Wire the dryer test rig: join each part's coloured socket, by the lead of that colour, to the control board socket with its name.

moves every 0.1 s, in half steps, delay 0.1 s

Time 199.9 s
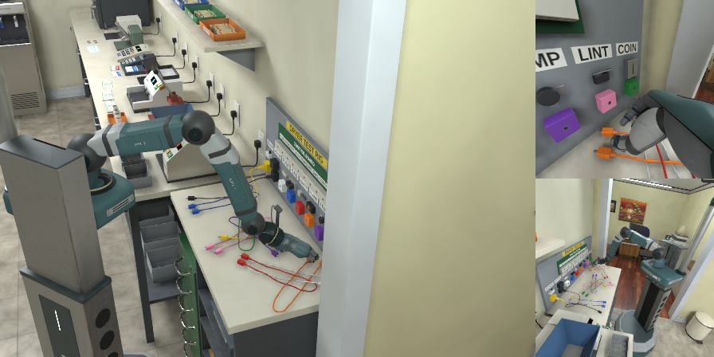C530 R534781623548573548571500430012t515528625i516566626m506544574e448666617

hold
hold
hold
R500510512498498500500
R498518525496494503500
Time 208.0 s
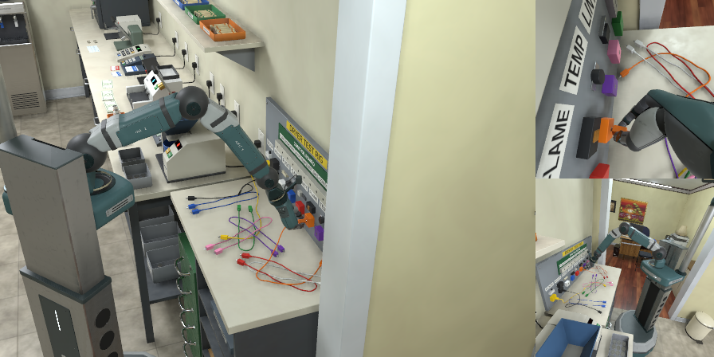C530 R528773661548561564504571430000t514537624i516558626m507545562e443655637

R522496515503506506500t505528487
R522496513503504504500
hold
R514498512
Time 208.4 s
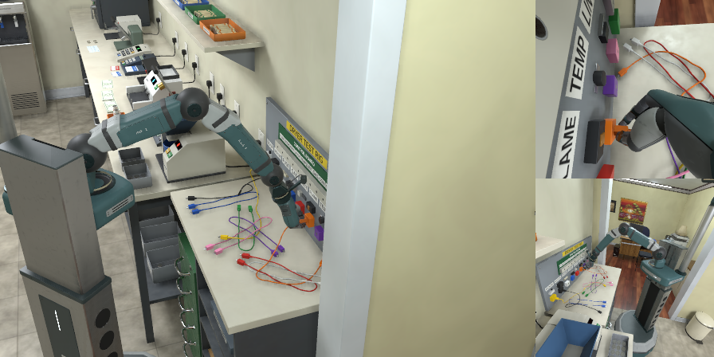C530 R529773661547562563499572430000t511539622i515560627m507545562e444656637

hold
hold
R505500507499492490500
R500502502497486482500
R498502500497488482500
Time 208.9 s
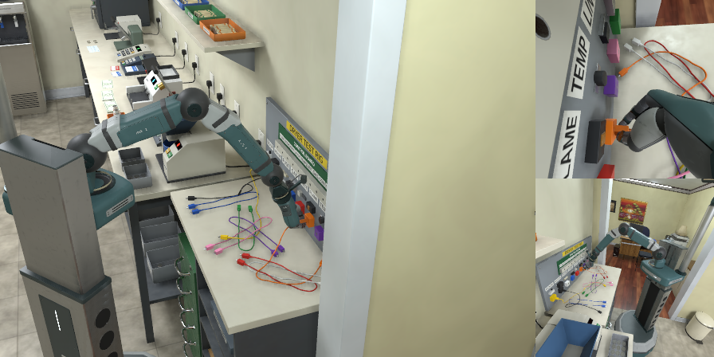C530 R529773661547561563502571430000t511539622i515560627m507545562e444656637

R498502500498492488500
R498500500
R498500502500498498500
R500500500t504524490i506468485
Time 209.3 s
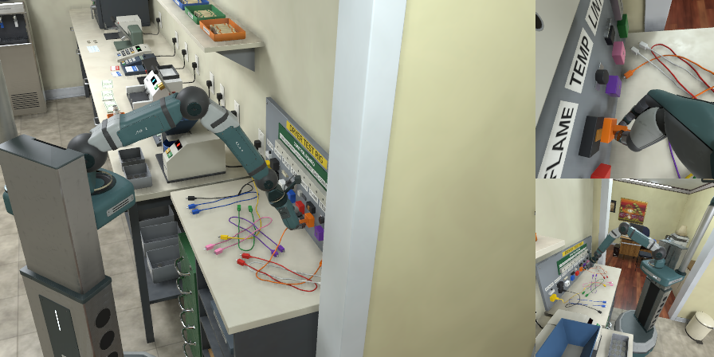C530 R529773661548558565512570429000t513538623i515560627m507545562e443655637

Rt503519492i505473488
Rt504518493i505474489
Rt503515495i503479492
Rt502512496i503483494
R498500502t501505499i501494499
Rt500499500i500501500
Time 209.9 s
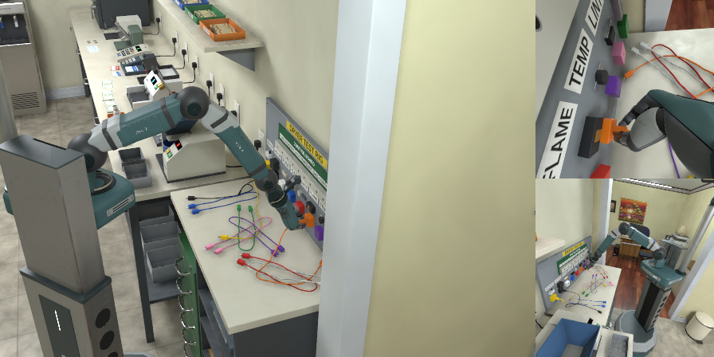C530 R529773660549558565513569429001t513536624i516560627m507545562e443655637

Rt500497500i500503500
Rt500495499i500504499
Rt501491500i499507498m500499505
Rt501494501i499505499m500499504
Rt501497501i499502499m500499507
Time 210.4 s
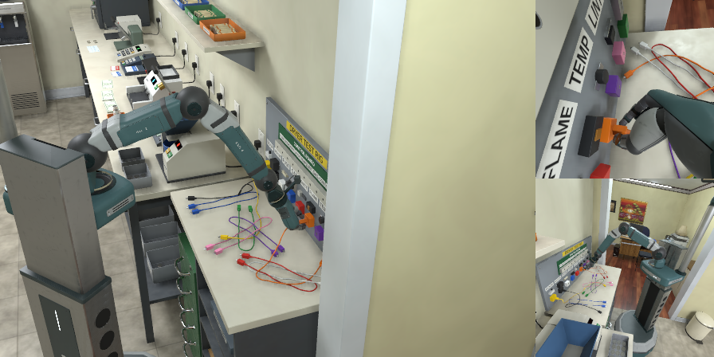C530 R529773661548558565513569429009t513531623i516565626m507545563e443655637

R498498498i500499500m500500504
R488488490t501500500m500501504
R480478475500502498500m500501503
R480472446497500494500
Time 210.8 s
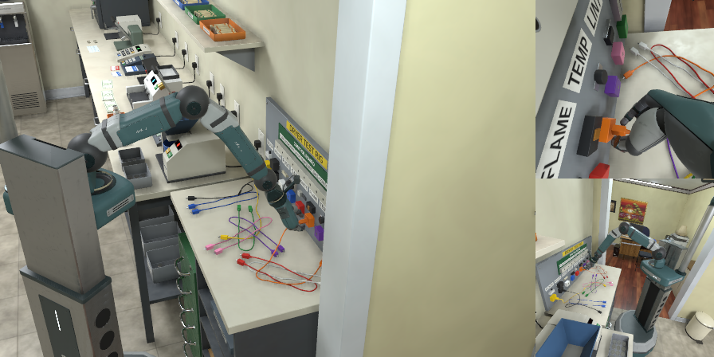C530 R528772660549558565513569429012t514528624i515567625m507544570e443653636

R486474423492496489500m500500502
R504482402485490482500
R518492392478486477500
R526498389476484475500m499499501
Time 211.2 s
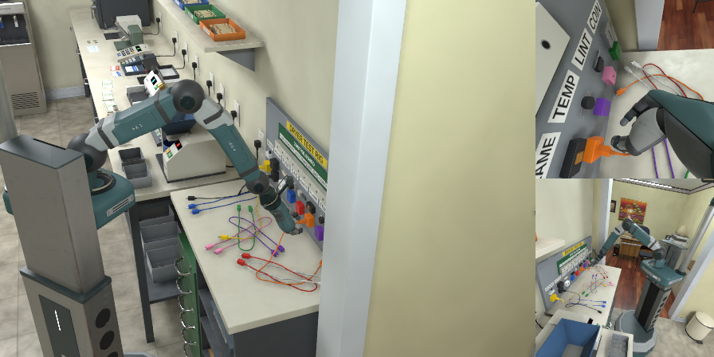C530 R525767645551558563520564425013t515528624i515566625m507545572e441647629

R528500387472486476500
R528500387470486478500m500499501
R527504385466486479500m500500501
R528512387465486479500
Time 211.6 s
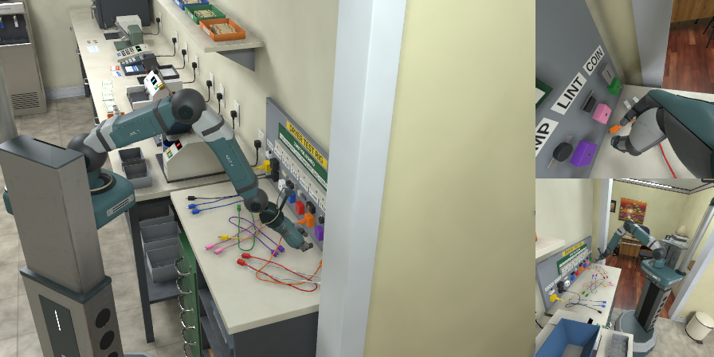C530 R532767618555562556540539417012t515528624i515566625m506544574e443651614

R526524389463488479500
R525536397463488481500
R523546412465490485500
R524552444474492490500
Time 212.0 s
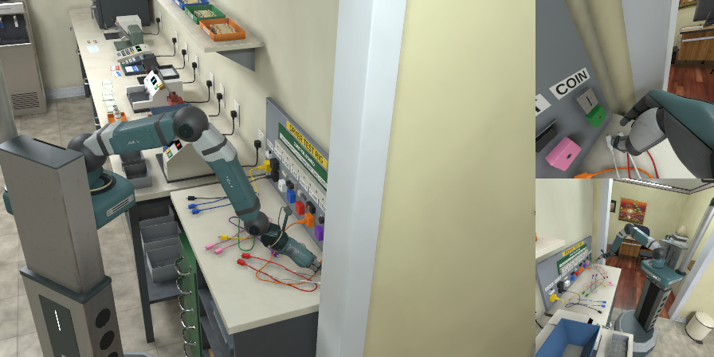C530 R537772598559567546551513415012t515528624i515566625m506544574e445660606

R524552472487494494500
R519542493
R512528500
R506514501500500500500
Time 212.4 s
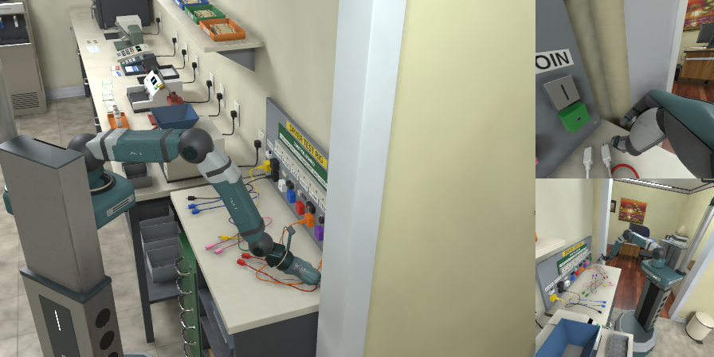C530 R542783590560569540555500417012t515528624i515566625m506544574e448674602

hold
R500502500
hold
hold
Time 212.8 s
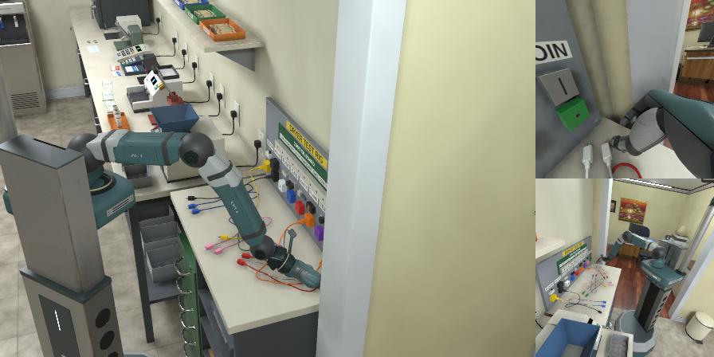C530 R543785590560569540555500417012t515528624i515566625m506544574e448676602

hold
R503504518500496500500t500493500i500507500
R505510536500494500500
R506520542500494500500i500505500
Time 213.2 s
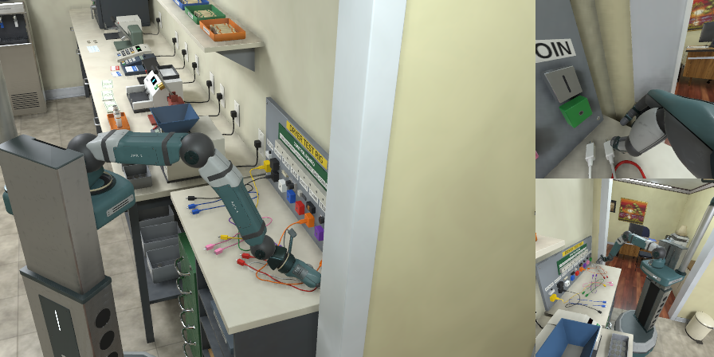C530 R544786594559569541557500418019t515523624i515571625m506544574e449676604

R503530534500494500500
R503530518
R502522502
R503512491500502500500
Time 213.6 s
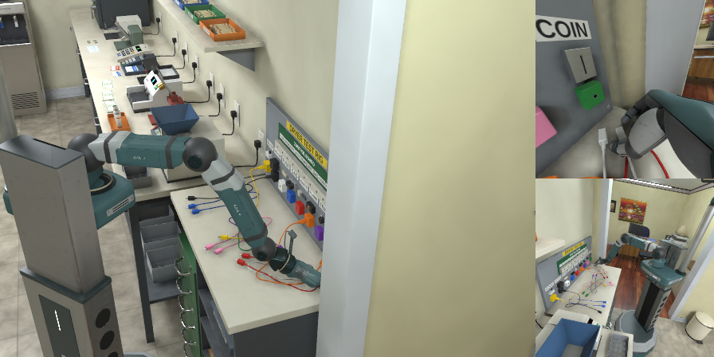C530 R544791598558570543559500419022t515521624i515573625m506544574e450682606

R504506485
hold
R501502496
Ri499501500
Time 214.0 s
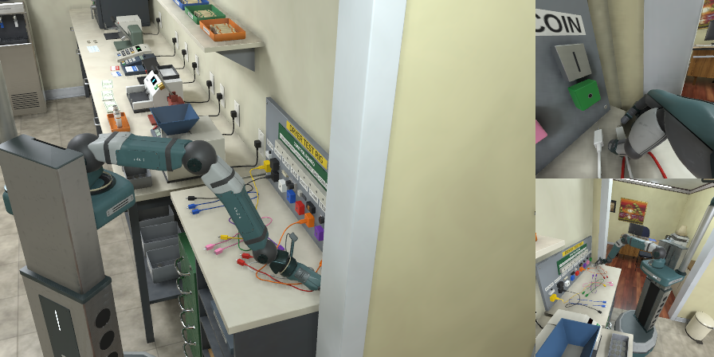C530 R545792597558569542558500419023t516520624i515572625m506544574e450683605

hold
Rt499505500i499496500
hold
R500504498t499505500i500495500
Rt499504500i500494500
Rt499504500
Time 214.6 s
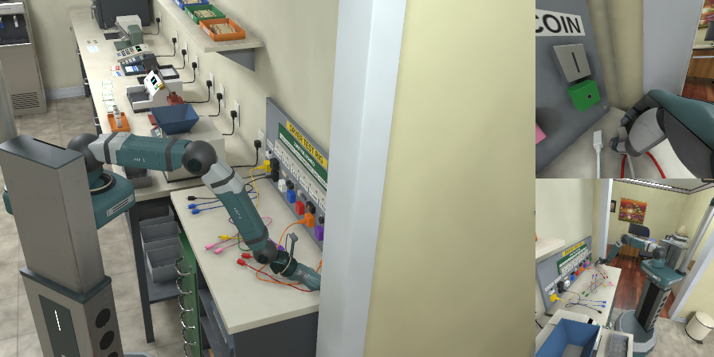C530 R545792596559569542558500419016t516525624i515568626m506544574e450683605

Rt499504500i500494500
Rt499504500i500494500
Rt499505500i500493500
Rt499505500i500493500
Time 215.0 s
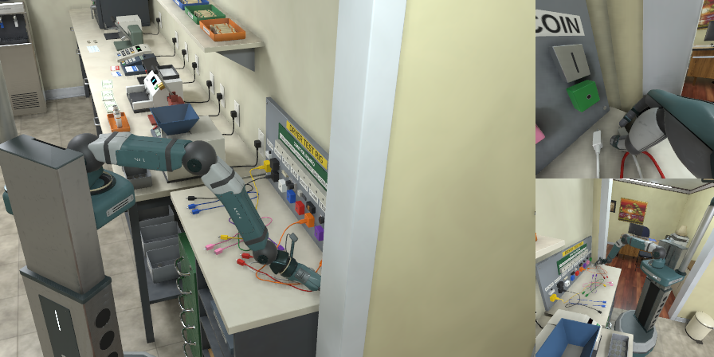C530 R545792596559569542558500419010t516529625i516564626m506544574e450683605

Rt499505500i500492499
Rt499505500i501491499
Rt499505500i501492499
R500504502t499506498i501493498
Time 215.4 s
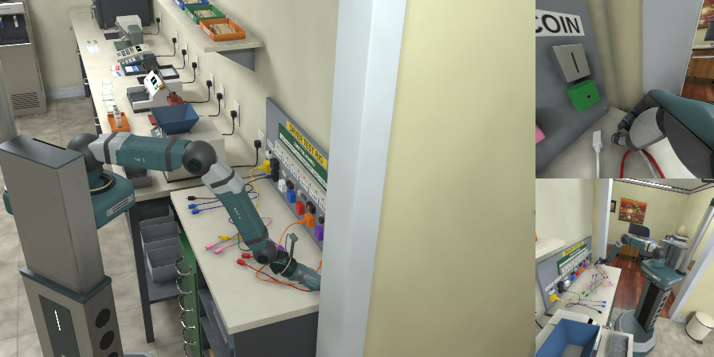C530 R545792596559569542558500419002t516533625i516556626m506544574e450683605

Rt500515494i503485493m500500497
Rt501524490i504476488
Rt501526489i504476488m500500497
Rt501526489m500500497
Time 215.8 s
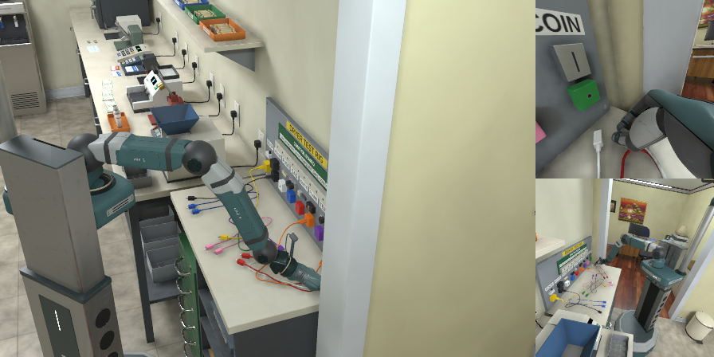C530 R545792596558569542558500419000t516534624i518553625m506544571e450683605

Rt502526489m500500497
Rt503518492m500500497
Ri502484492m500500497
Rt502499502i498505503m500500506
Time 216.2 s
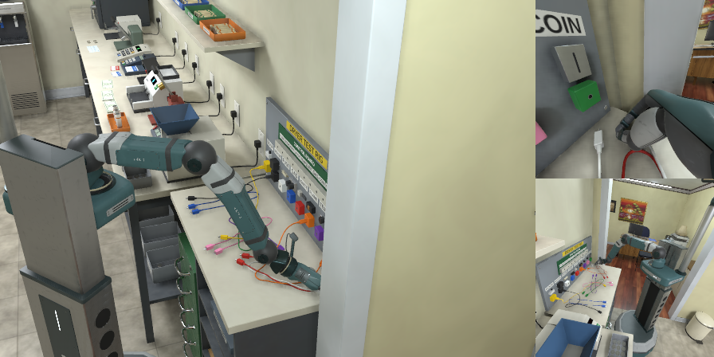C530 R545791597559569542558500419000t513542622i518547623m506544567e450683605

R498502500t502490502i498511503m500500506
R498488500t502486502i497517501m500500506
R498470498500500500500t501486501i498514500
R494462489500502500500t501493501
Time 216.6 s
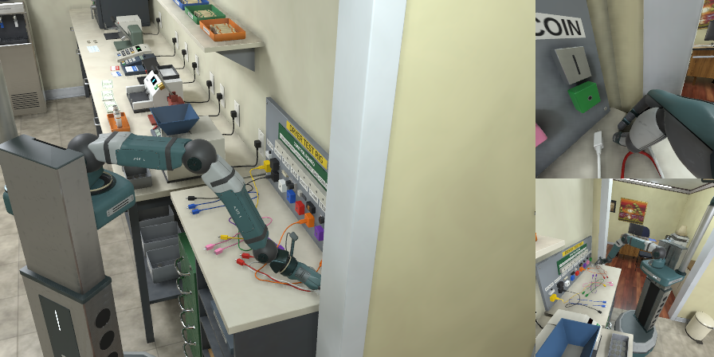C530 R545789596558570542558500419008t515530624i516562625m506544574e449680605

R491466479500504500500t500498500
R491480481
R495490491
R499496496
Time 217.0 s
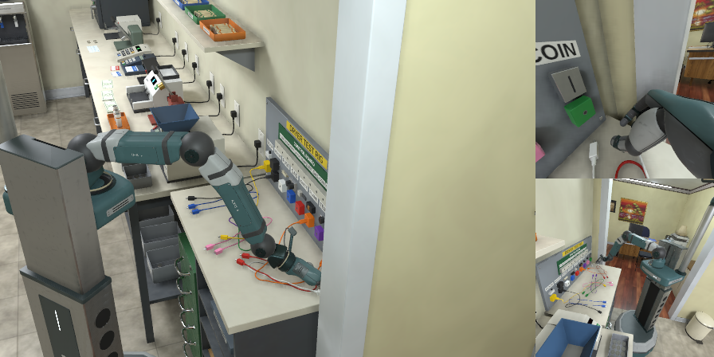C530 R543784593559570541557500418012t515528624i515566625m506544574e449675603

R500498498
hold
hold
hold
R500498500496498501500
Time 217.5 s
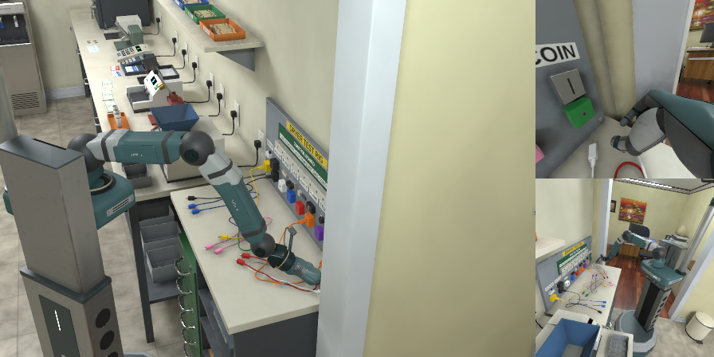C530 R543784593559570541557500418012t515528624i515566625m506544574e449675603

R500498500492494501500
R500498500490494503500
R500498500490494503500
R500496500488492504500
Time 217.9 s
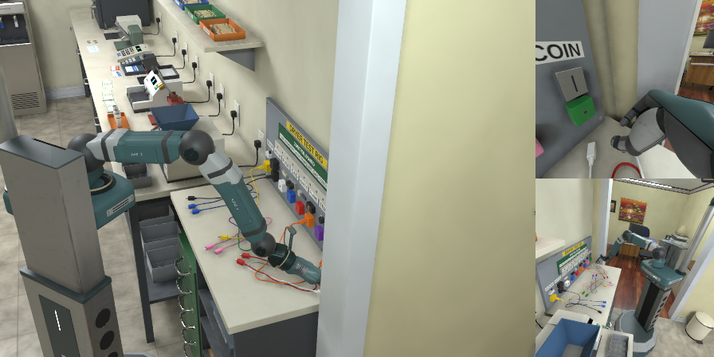C530 R543783592556573539560496420012t515528624i515566625m506544574e448674603

R500498500486492504500
R500498500486490504500
R500496500486490504500
R500496500486490504500
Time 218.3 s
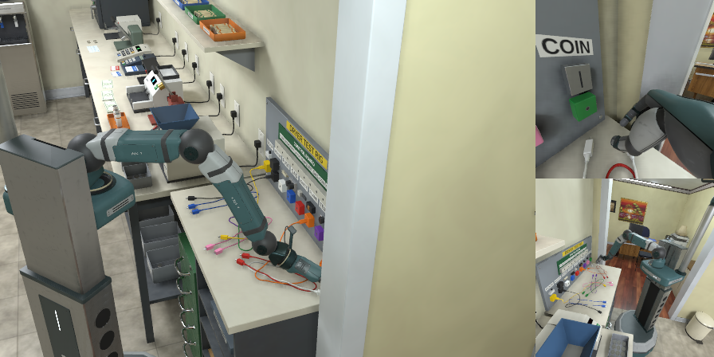C530 R543783592551579535566490425012t515528624i515566625m506544574e448673603

R500496500486490504500
R500496500484488504500
R500496500484488504500
R500496502485488506500
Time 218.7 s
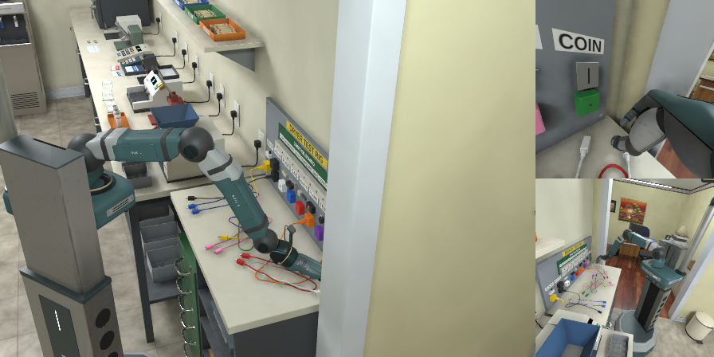C530 R543782592546584530572484432012t515528624i515566625m506544574e448671603

R500496502485488506500
R500496500482488505500
R498496500482486505500
R498496500482486505500
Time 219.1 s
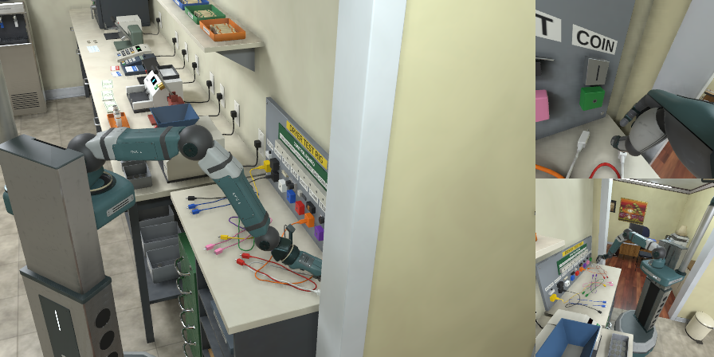C530 R543782592541588524578480441012t515528624i515566625m506544574e448670604

R500496502482486505500
R500496502483486507500
R500496500483486507500
R500496500482486505500
